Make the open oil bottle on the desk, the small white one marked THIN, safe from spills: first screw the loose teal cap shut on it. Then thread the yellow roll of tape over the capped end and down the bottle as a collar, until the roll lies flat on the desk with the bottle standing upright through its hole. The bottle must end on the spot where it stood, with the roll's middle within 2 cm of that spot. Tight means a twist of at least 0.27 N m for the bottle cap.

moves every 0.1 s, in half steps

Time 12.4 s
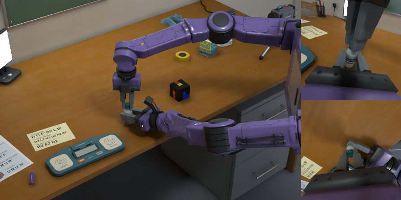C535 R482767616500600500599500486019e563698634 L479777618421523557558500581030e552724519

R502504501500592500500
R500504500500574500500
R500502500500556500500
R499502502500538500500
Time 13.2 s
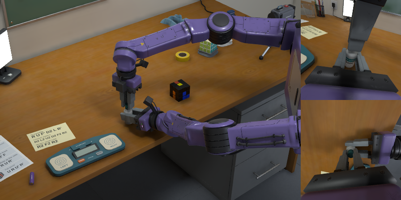C535 R482767616500600500584500446019e563698634 L479777618422523558559500581030e552724519

hold
R500502500500502500517
hold
hold
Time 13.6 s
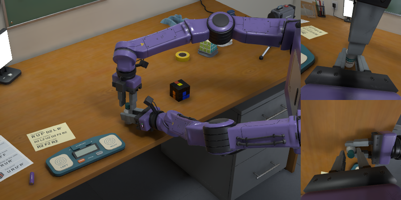C535 R482768616501600500584499445036e563698634 L479777618421523557558500581030e552724519

R500500500
R500488500502502501504
R502466501
R508448515504498501505 L494496500
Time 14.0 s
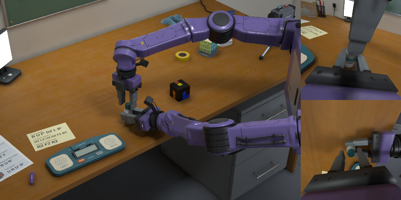C535 R482765616500600500583500445045e563697635 L479777618421523557558500581030e552724519

R518440540510490504500e518440547 L484490500
R535452573517482504506 L470486498
R551474603524476505500 L454488498
R564494624529472504507 L452496498
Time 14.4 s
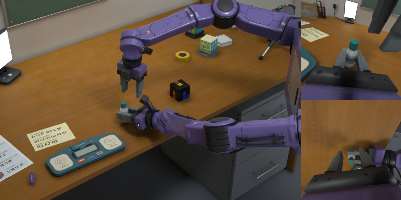C535 R487758627497599510588507453058e567688644 L474775617421523557558500581030e552723520

R569506637531472503500 L459506499
R571510641533470502506 L472510499
R572510642533470502500
R574510641534470500507 L496506499
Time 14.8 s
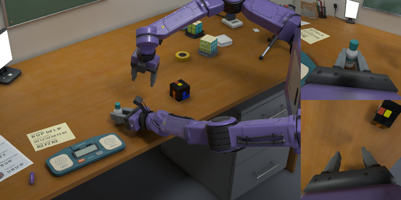C535 R498760648492596525594516469071e576682660 L470776617421523557558500581030e554726523

R574510644535472499500
R575510642537472497507 L500502500499500502522
R572510642535472496500
R572508642536472495506 L508496494500500500521
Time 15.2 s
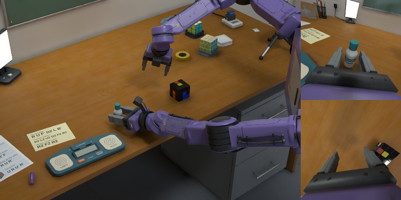C535 R509761670487590541597520487084e587678671 L470777617421522557558500581056e555726524

R572508642536474495500 L523486483
R572508642538474493504 L540474469500500497507
R574508641538476493500 L556466453495500493500
R574508641539476492500 L563460433491500486500
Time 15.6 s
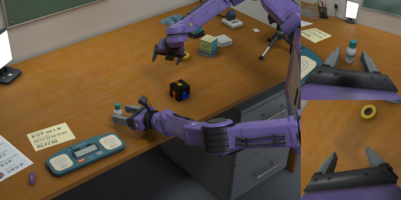C535 R520763692483581556598518504088e599677679 L476773613421524557558500581063e550721516

R572510642538476490500 L559460408484500478500
R571514638539478489500e563508531 L544462388481500476500
R569522634539478489500e554512526 L527466375481500473500
R563528623536480489500 L514472374481500473500
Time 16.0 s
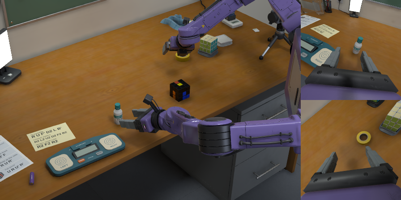C535 R530765713479570568598510519088e609679685 L483767596425538554558500581063e545707499

R556534609533482489500 L506474383484500476500
R546534593529486491500 L503478399484500478500
R539534577525490493500 L503482418488500484500
R529526555518492494500 L503488439491500486500
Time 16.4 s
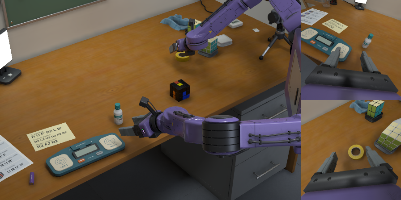C535 R537770727477561576596502527088e613682687 L483764581430550550558500581063e546696486

R517516533 L502494462
L500496482
hold
hold
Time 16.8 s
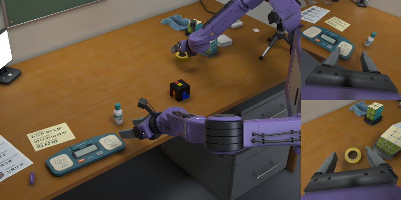C535 R539772730476558578596500529088e614683688 L483764578431553549558500581063e547692483

hold
hold
R500514506
R499528510500500500492
R498542517
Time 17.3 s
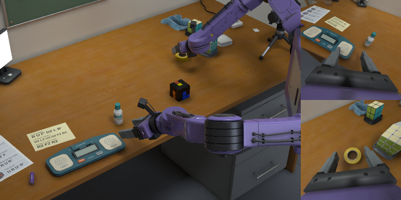C535 R539774731477558578596500529080e613684688 L483763578431553549558500581063e547692483

R497548519500500500494
R497544516
R498536511
R499524507
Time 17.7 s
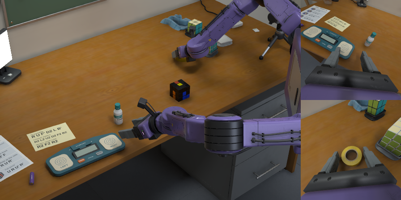C535 R538781734477558578596500529074e609688687 L483763578431553549558500581063e547692483

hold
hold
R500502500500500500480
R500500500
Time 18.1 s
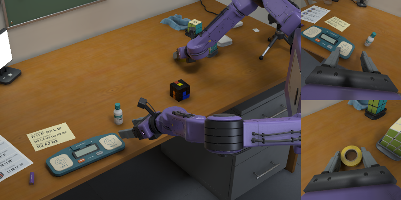C535 R538782734477558578596500529060e608689687 L483763578431553549558500581063e547692483

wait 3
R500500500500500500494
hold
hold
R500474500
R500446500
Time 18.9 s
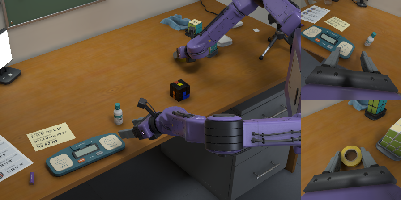C535 R538781734477558578596500529059e609688687 L483764578431553549558500581063e547692483

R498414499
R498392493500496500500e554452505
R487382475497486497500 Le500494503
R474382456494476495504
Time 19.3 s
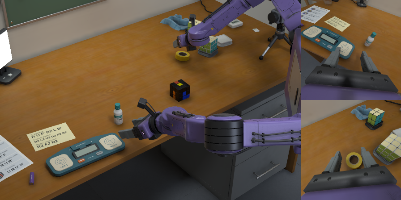C535 R537765732474559576595500533054e617682688 L483764578431553549558500581063e547692483

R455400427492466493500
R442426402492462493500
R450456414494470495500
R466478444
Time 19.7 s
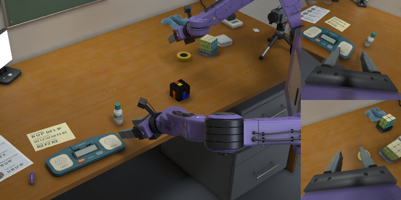C535 R530754720463563568587499549054e621675687 L483763578431553549558500581063e547692483

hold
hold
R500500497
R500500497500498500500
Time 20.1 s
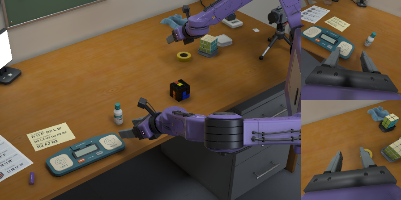C535 R529753718462563567587499550054e621674686 L483763578431553549558500581063e547692483

hold
hold
R503500503500500500505
R514500515500504500500
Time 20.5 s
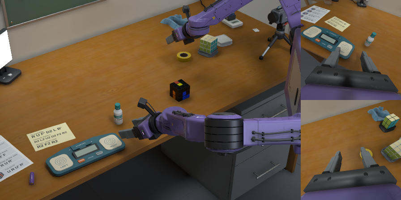C535 R529753718462563567586498551059e621674687 L483763578431553549558500581063e547692483

R529500528502510501508
R544506544503514503500
R555516553505518504510
R555540553506522502500
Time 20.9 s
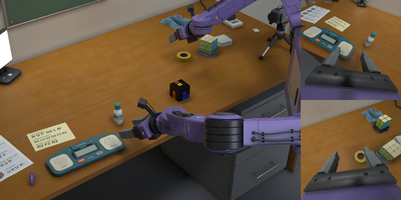C535 R535754724466562571590499544077e624675688 L483763578431553549558500581063e547692483

R547562546506524502507
R531576532506524502500
R518580519505522504504
R509572508505518504500
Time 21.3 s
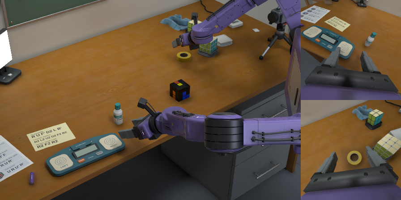C535 R540765729474559576594499533088e622681689 L483764578431553549558500581063e547691483

R506560502503514503500
R503538500
R501522498
hold
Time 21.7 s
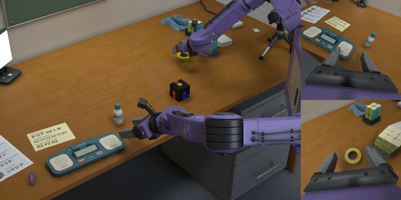C535 R540772729477558578596500528088e616684688 L483763578431553549558500581063e547691483

hold
hold
hold
R499514504
R499528510500500500491
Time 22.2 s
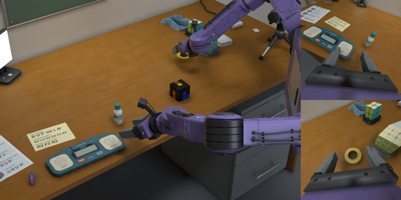C535 R540773730477558578596500528088e616684688 L483763578431553549558500581063e547692483

R500542516
R498548517500500500485
R497544516
R497536513
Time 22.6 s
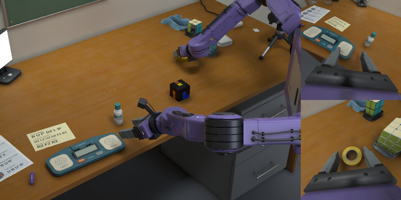C535 R540780732477558578596500528073e612688688 L483763578431553549558500581063e547692483

R499524507
hold
hold
R500500500500500500479
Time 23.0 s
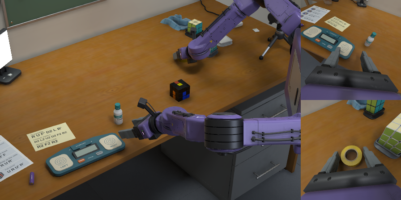C535 R540782733477558578596500528073e610689688 L483763578431553549558500581063e547692483

hold
hold
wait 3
R500474500
R500446500
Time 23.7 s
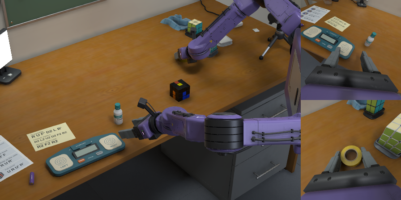C535 R540781733477558578596500528061e611689688 L483764578431553549558500581063e547692483

R500414500
R497394495500496500500e556458506
R487382478497486497500e561452503
R473382455494476495500
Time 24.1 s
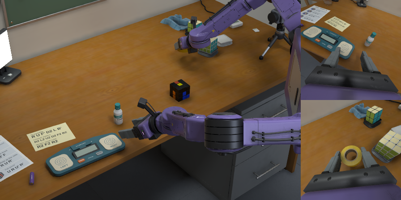C535 R539767732475559577595500531061e619683689 L483763578431553549558500581063e547691483

R455400427492466493500
R441426401492462493500
R428456382492458493500
R421480371491456495500
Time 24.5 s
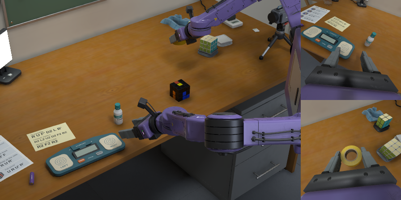C535 R531754719464563569588498547061e623677688 L483763578431553549558500581063e547692483

R418496365493456496500
R418502363493456496500
R418504363494456498500
R418504360494456498500
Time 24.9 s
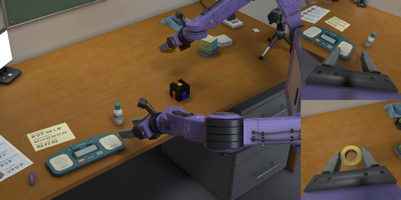C535 R519753699451566557575498566061e616674685 L483763578431553549558500581063e547691483

R419506361494456500500
R418506360496454502500
R421506360496454502500
R419504358497454503500
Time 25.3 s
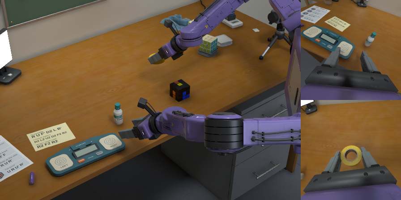C535 R507754678440567544558499582061e606673681 L483763578431553549558500581063e547691483

R419504358497456503500
R419504358499456504500e429498454
R421504360500456506500e430502453
R422504358499454507500e431508451
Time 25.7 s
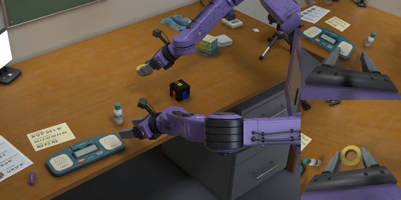C535 R494755657430566528538500593061e595672674 L483764578431553549558500581063e547692483

R421502360501456508500
R422502361501456508500
R425502364502458510500
R428502369501460511500
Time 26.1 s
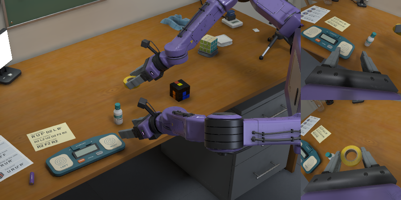C535 R482755636423563512516500599061e584674666 L483763578431553549558500581063e547691483

R435502383501464511500
R445504399502470510500
R456510422502480507500
R468514443
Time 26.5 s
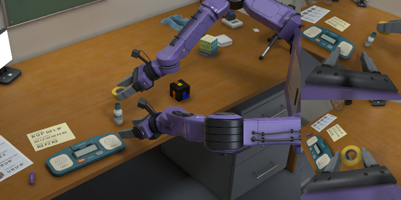C535 R473756620419559500499500600061e577678659 L483763578431553549558500581063e547691483

R480514465
R490510481499498502500
hold
hold
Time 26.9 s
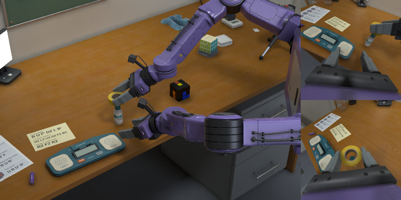C535 R471757615419558498497500600061e574681656 L483764578431553549558500581063e547692483

hold
R503514500
R503530500
R503546500
